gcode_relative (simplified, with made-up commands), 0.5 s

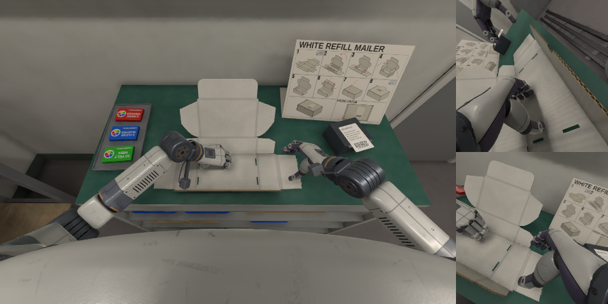R 404 -199 909, 7 40 -91, 99 5 10, 78, tips 15 0 124, 21 93 125, 4 95 125, -12 94 121, -28 97 106. L 440 50 819, 21 4 -98, -9 100 2, 66, tips 15 -6 125, 21 -87 125, 4 -88 126, -13 -88 121, -28 -90 109. Base. Head 0 60. Camera 114 1 1485, 50 0 -86, 0 -100 0

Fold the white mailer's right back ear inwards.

T1 G91 G1 X52.8 Y-10.1 Z-4.1 A2.9 B-1.2 C0.1 S51.3
T1 M100 (thumb) 0.0 8.4 0.2
T1 M100 (index) 0.0 -10.8 0.0
T1 M100 (middle) 0.0 -11.2 0.0
T1 M100 (ring) 0.0 -11.2 0.0
T1 M100 (little) -0.2 -14.2 2.6
T2 G91 G1 X0.0 Y0.0 Z0.0 A0.0 B0.0 C0.0 S70.5
